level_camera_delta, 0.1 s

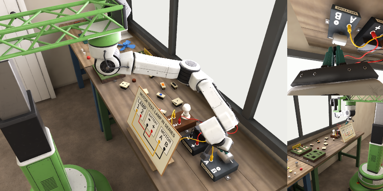R 325 896 694, 43 87 25, -74 18 65, 12. Base. Camera 1060, -2 64 77, 100 3 0

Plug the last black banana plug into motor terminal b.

R483536478516509504488 B500500500
